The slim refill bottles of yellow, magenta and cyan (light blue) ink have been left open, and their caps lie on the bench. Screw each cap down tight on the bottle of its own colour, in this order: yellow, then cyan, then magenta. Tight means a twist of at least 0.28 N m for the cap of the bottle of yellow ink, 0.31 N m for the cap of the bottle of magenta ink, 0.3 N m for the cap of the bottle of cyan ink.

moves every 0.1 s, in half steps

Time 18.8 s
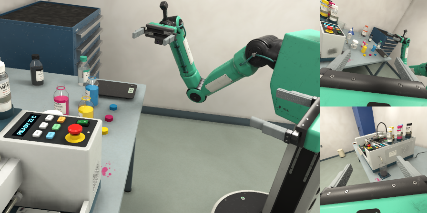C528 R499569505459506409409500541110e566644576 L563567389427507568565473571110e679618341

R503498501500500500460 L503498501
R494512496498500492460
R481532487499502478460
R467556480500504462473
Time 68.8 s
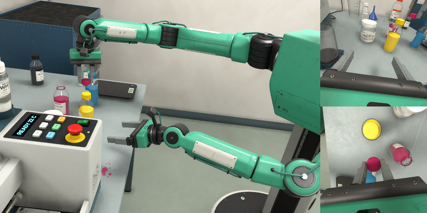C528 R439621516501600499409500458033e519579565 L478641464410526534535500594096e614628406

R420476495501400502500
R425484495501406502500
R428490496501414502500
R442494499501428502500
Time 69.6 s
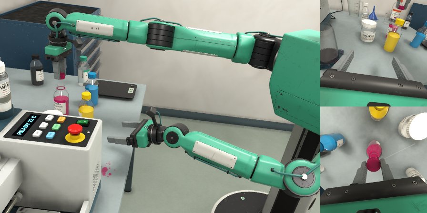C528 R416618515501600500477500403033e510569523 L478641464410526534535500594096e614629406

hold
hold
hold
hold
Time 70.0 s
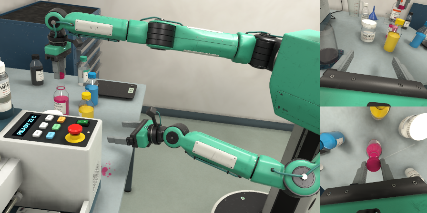C528 R416618515500600500478500403033e510567517 L478641464410526534535500594096e614629406

L504498498
R510498498
R510498498
hold
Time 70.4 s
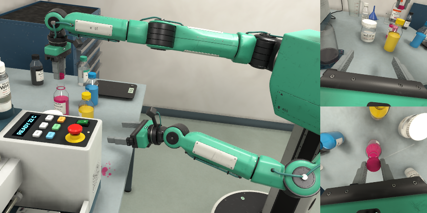C528 R416619515500600500478500403033e510567515 L478641463410526534535500594096e614629406

R511498499
hold
Re499510516
R504504500502500504500e496528562
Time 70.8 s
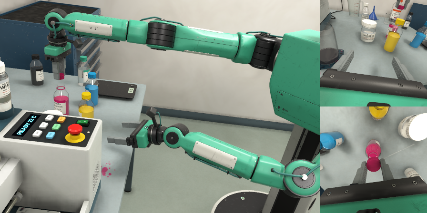C528 R416619514500600500478500403033e510566515 L478641463410526534535500594096e614629406

R506512499502500508500e498548618
R515512504501500513500e506546632
R519510502502500514500
R516508497502500514500
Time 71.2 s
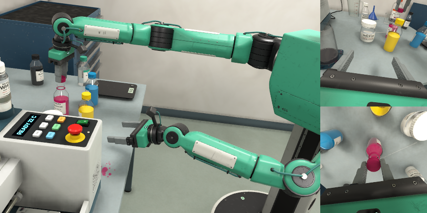C528 R417622515491600503477501403033e511575540 L478641464410526534535500594096e614629406

R509512496503498521500
R505514497506498526500
R504510503502500519500
R501504502
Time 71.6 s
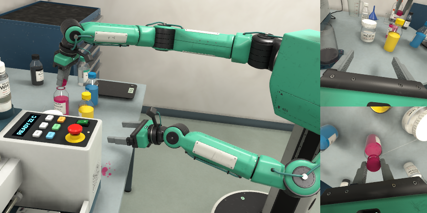C528 R418624515477597505478500403033e514578552 L478641464410526534535500594096e614628406

R498500501
R495498498
R496498502499500489500
R501500502496500478500
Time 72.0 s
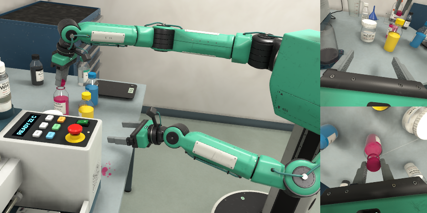C528 R416625515483598504478500402033e513578549 L478641463410526534535500594096e614628406

R505502497494500472500
R506502499494500474500
R509500500497500479500
R511498499
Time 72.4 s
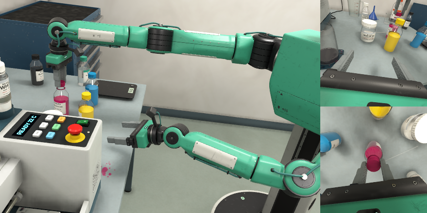C528 R416626514500600500478500402033e510574529 L478641463410526534535500594096e614629406

hold
hold
hold
hold
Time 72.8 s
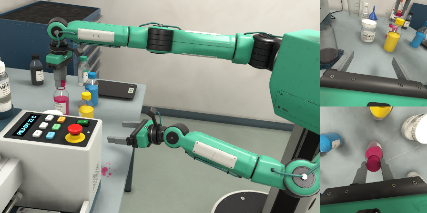C528 R417626515500600500478500402033e510574528 L478641464410526534535500594096e614629406

hold
R508496498
hold
hold
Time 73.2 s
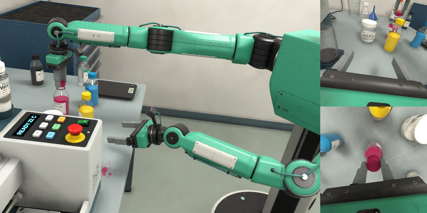C528 R417626514500600501478500402033e510574528 L478641463410526534535500594096e614629406

R509504500498516501500
R508514498498538501500
R507512501500570500500
R507506501500596500500
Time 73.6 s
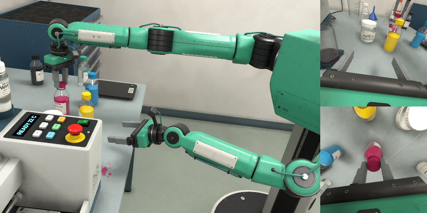C528 R417627514500600500444499417033e510575527 L478641463410526534535500594096e614628406

R506506499500610500500
R505506502500614500500
R505506502503614501500
R505506502503614501500
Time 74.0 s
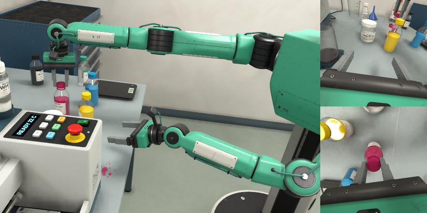C528 R417627514500600500401500485033e510575526 L478641463410526534535500594096e614628406

R505506502501614502500
R505506502501612502500
R505504502501614502500
R505504502501616502500
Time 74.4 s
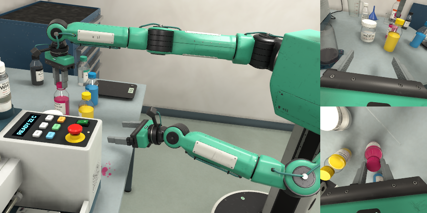C528 R417628514500600500421500562033e510575526 L478641463410526534535500594096e614628406

R507504501501614502500
R508504503501614502500
R506504504501614502500
R505504502500614500500
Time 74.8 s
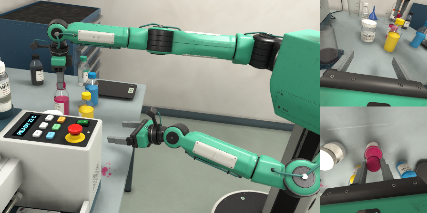C528 R417628514500600500482500598033e510575527 L478641464410526534535500594096e614628406

R506504499501614502500
R506504499501614502500
R506504504501614502500
R507502501501616502500
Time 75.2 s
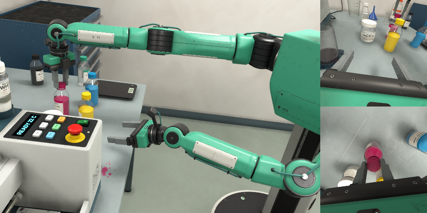C528 R417628514500600500569500573033e510575527 L478641463410526534535500594096e614628406

R506502499501614502500
R505502502501612502500
R506502499503614501500
R506502499501606502500
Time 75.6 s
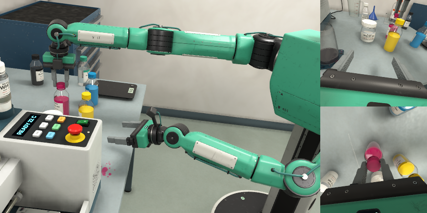C528 R417628514500600500600500509033e510575527 L478641463410526534535500594096e614628406

R507502501501568502500
R506502504500526500500
hold
hold
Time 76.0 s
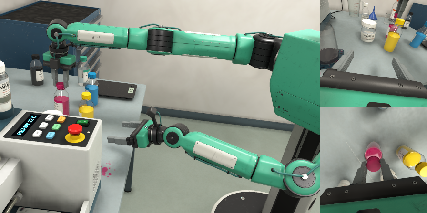C528 R417628514500600500598500479033e510575526 L478641463410526534535500594096e614628406

R507478501
R512458503501498502500
R529454504501490502500
R544466510498482501500
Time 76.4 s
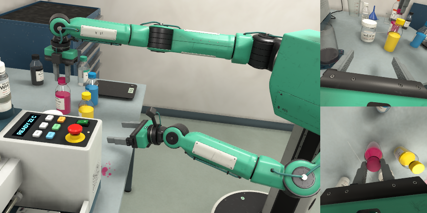C528 R420622515499600501599501484033e510575535 L478641463410526534535500594096e614629406

R554476512497476499500
R571484515499466498500
R590492518499456498500
R604494524499450498500
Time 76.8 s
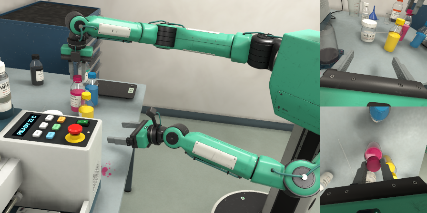C528 R435620518499600500599501510033e516578558 L478641463410526534535500594096e614629406

R609494524499448498500
R608494522499448498500
R605496521499448498500
R605496513499446498500
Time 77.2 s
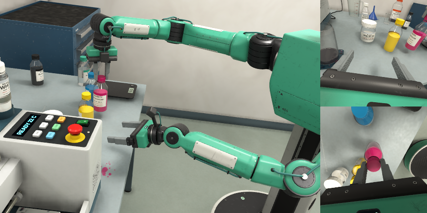C528 R458620523499600501589501546033e528576580 L478641463410526534535500594096e614628406

R603496498499446498500
R580496463499448498500
R548496424499448498500
R519496398499446498500
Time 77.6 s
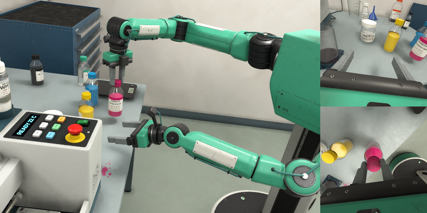C528 R472620513500600500564500577033e532575585 L478641463410526534535500594096e614628406

R502496391499446498500
R496496393500448500500
R497496395498450501500e454512420
R497496395498450501500
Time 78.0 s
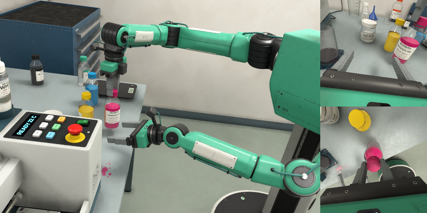C528 R470620491500600500531500595033e522579570 L478641464410526534535500594096e614628406

R498494393498448501500
R508498395500448500500
R519496398500450500500
R538494416501454502500
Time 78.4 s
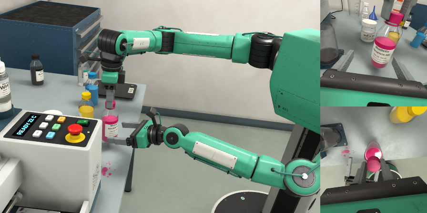C528 R472620468500600500494500600033e514581551 L478641463410526534535500594096e614628406

R553494438499460503500
R555496461498472501500
R548496475
R529496486499496498500
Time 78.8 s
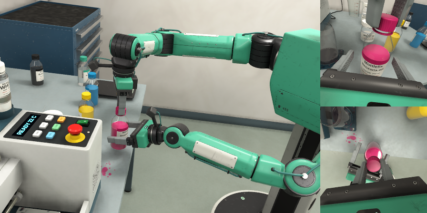C528 R483620461500600500477500597033e513582547 L478641464410526534535500594096e614628406

R513496494
hold
hold
hold
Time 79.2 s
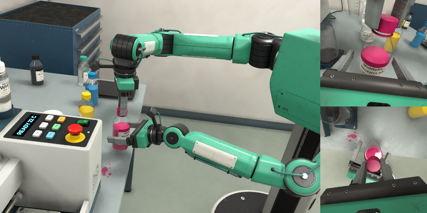C528 R483620460500600500476500597033e513582546 L478641463410526534535500594096e614628406

hold
hold
R499496503
hold
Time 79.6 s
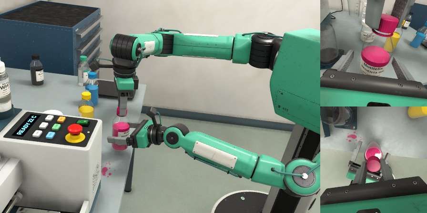C528 R482620461500600500476500597033e513582546 L478641463410526534535500594096e614628406

hold
R503496501
hold
L504496500500500500460
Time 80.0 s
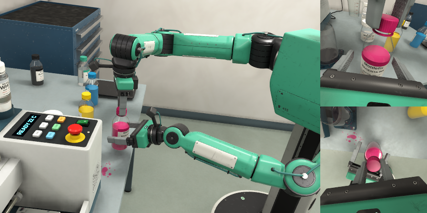C528 R482620461500600500476500597033e513582547 L478641463410526534535500594096e614628406

L504496500500500500460
L503498501500500500460
L503498501498500501460
L502498499498500501490
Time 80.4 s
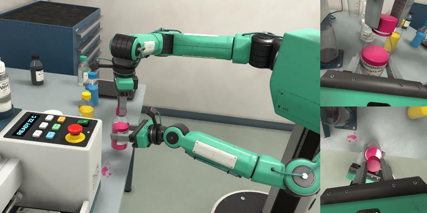C528 R482620461500600499477501597033e513582547 L478641464410526534535500594056e614628406

L504496498500500500490
L504496498500500500490
hold
hold
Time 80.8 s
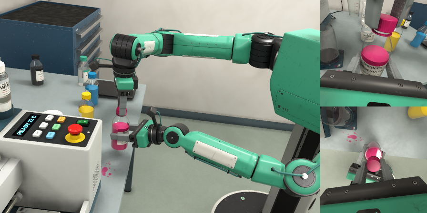C528 R482620461500600499477501597033e513582547 L478641463410526534535501594056e614628406

L503498501
R504496500503508501500
R504496500503542501500e498496496
R504494500500578500500
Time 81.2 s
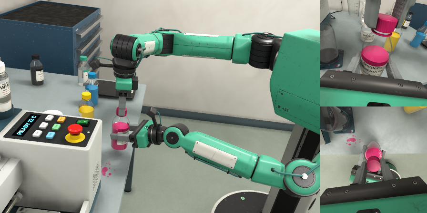C528 R482620461499600500496500600033e513582547 L478641464410526534536500593056e614628406

R503494501500602500500
R503494501500612500500
R503496501500614500500 L502498499502498499500
R503496501501608502500
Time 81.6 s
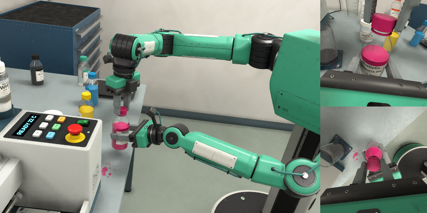C528 R482620461500600500568500574034e513583547 L478641464410526536538500593055e613627405

R503496501501572502500
hold
L503496496
hold
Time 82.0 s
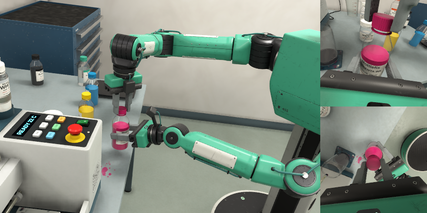C528 R483620461500600500581500558033e513583546 L478641464410526536537501593055e613627405

L503496496503496501540
L503496496503496501540
L503496496502496499540
L501496497502496499540
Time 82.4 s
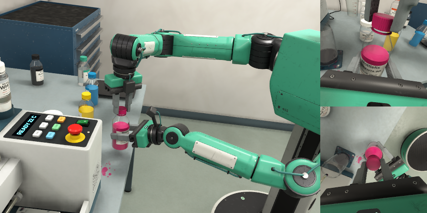C528 R483620460500600500581500558033e513583546 L478641464410526536537501593055e613627405

L501496497503496501540
L501496497503496501540
L503496496502496499538
R503496501500500500500
